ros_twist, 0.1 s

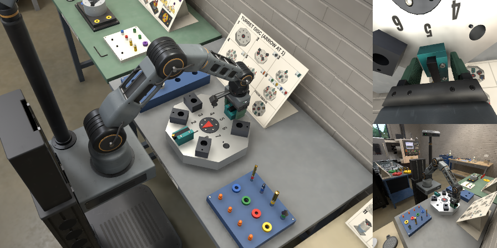R 571 -44 100, 0 0 -100, 0 100 0, 64. Base. Camera -91 -718 1153, 34 52 -78, 85 -52 2

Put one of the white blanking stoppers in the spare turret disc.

twist: {linear: {x: -0.003, y: 0.014, z: 0.143}, angular: {x: 0.00, y: 0.00, z: 0.00}}
gripper: {position: 0.064}
cmd_vel: {linear: {x: 0.000, y: 0.000}, angular: {z: 0.00}}
